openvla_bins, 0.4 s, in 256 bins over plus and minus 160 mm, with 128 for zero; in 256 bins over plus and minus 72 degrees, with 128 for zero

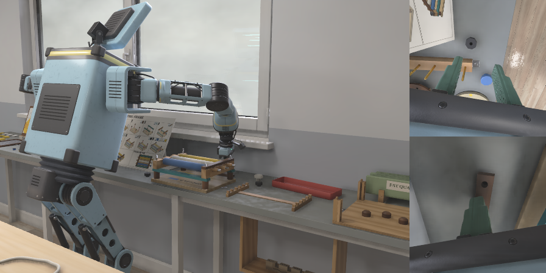R 111 159 2027, 4 95 32, -32 32 -89, 0. L -611 -15 2225, -1 99 17, -72 11 -68, 46. Base. Camera 1274, 1 -99 -16

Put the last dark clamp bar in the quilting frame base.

127 126 128 123 136 131 88 128 128 128 128 128 128 107 128 128 128
